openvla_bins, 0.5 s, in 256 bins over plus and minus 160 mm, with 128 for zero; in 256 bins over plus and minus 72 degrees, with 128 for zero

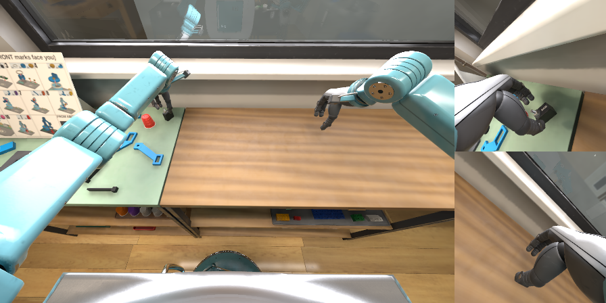R 316 -108 508, 0 59 81, 11 -80 59, 49, tips 16 14 124, 21 79 126, 4 79 126. L -271 -188 651, 0 60 80, 84 43 -32, 47, tips 15 -16 124, 21 -78 125, 4 -78 125. Base. Camera 1274, 0 -59 -80

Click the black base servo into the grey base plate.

128 128 128 128 128 128 132 128 128 128 128 128 128 128 128 128 128 138 142 128 128 128 85 128 124 128 128 134 128 128 133 128 128 128 128
